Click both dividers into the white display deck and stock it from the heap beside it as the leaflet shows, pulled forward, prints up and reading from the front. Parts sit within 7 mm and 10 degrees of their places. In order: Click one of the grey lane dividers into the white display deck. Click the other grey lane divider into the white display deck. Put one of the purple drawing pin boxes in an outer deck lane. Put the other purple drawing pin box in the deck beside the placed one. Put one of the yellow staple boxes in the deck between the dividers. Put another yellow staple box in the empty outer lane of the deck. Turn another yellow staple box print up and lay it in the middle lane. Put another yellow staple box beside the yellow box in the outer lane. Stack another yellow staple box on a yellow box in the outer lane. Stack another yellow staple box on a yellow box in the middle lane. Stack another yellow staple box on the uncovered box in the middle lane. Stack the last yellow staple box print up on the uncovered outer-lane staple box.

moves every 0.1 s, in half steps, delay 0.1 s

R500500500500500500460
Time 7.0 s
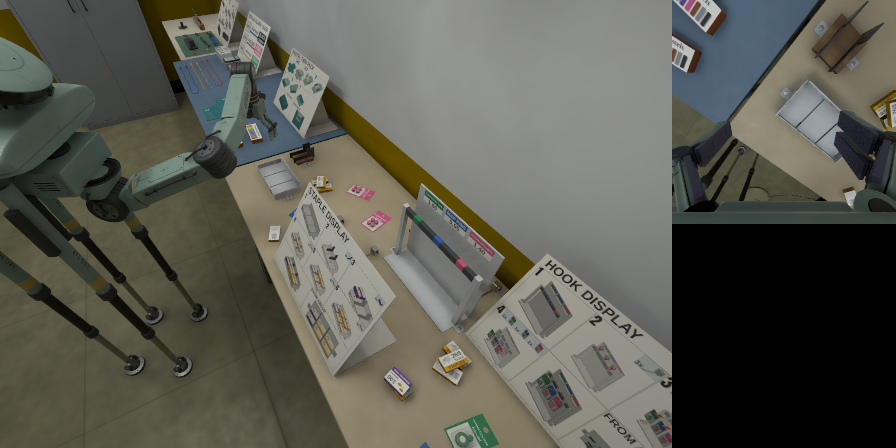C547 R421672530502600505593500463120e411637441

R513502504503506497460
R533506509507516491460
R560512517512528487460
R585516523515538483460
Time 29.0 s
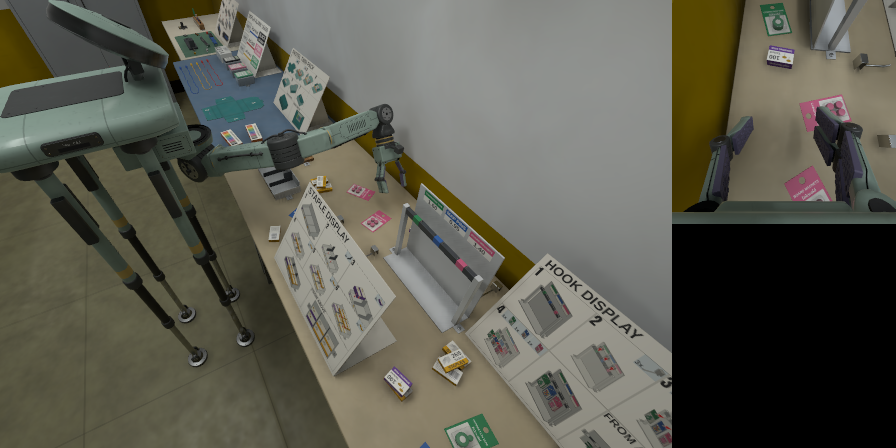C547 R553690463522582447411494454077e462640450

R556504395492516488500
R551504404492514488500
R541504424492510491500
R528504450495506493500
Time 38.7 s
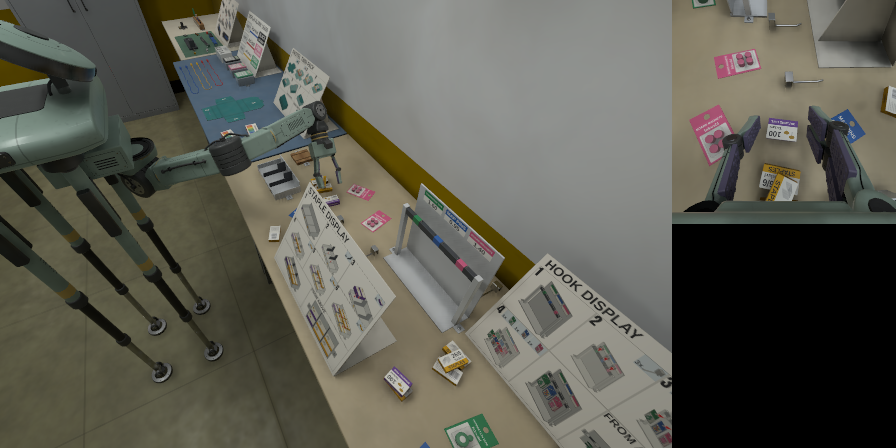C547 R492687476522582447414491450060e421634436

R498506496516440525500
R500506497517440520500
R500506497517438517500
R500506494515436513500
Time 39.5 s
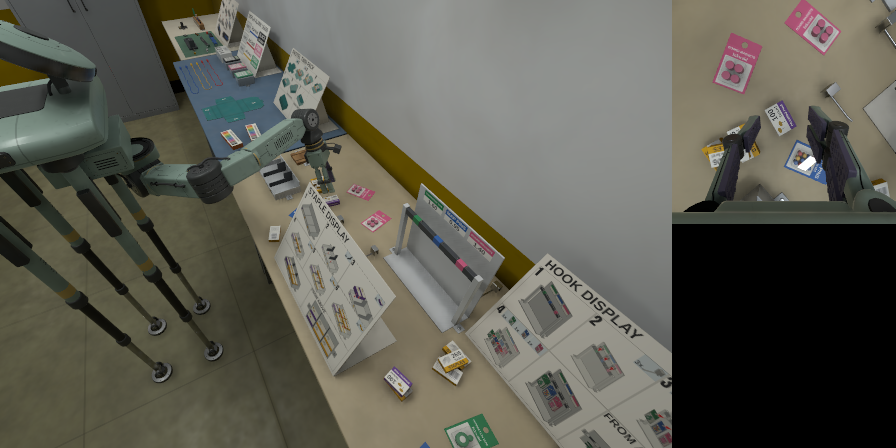C547 R492689474530595488486492401060e414639414

R498504496511444497500
R500502497508456494500
R500502497505476497500
R500500500501490499500
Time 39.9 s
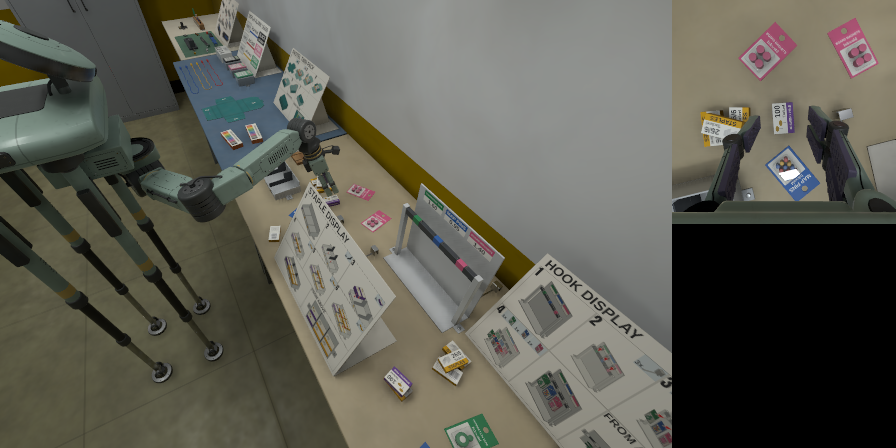C547 R492690473532594508527499404060e409645404

hold
hold
R500520500
R500538500
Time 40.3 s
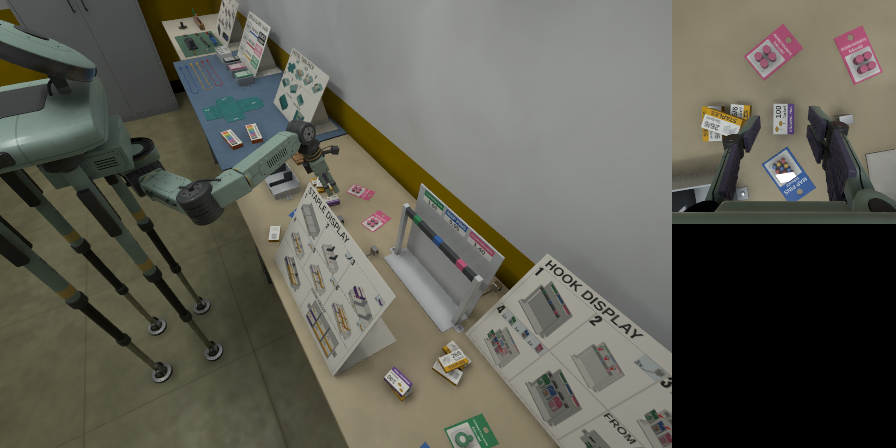C547 R492690473533594510531500405060e409647403

R500554500e504536493
R500558500e501538490
R499552499e501528493
R499538499e500514497
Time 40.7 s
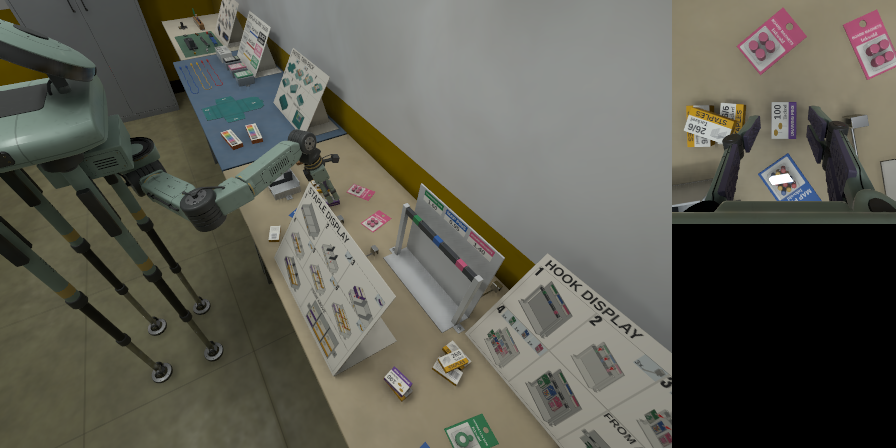C547 R492702473532594510531500405060e409653402

R500518500
hold
hold
R500500500501500501460
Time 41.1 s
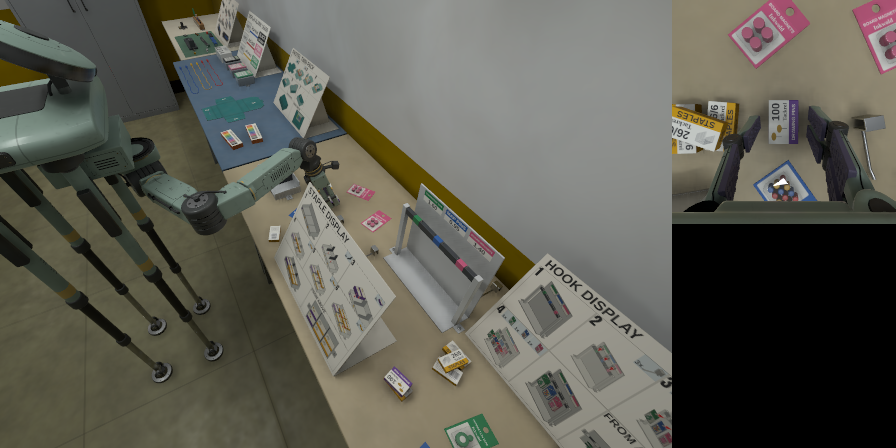C547 R492705473533594510531500405060e409654402

R500500500501500501460
R500500500500500500460
R499500501499500499460
R500500500500500500460
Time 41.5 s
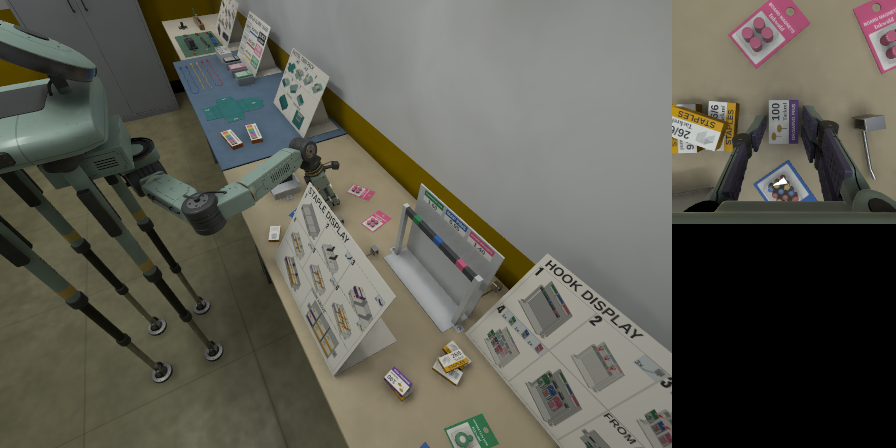C547 R492705473533594510531500405038e409654402

R500500500500500500462
hold
hold
hold
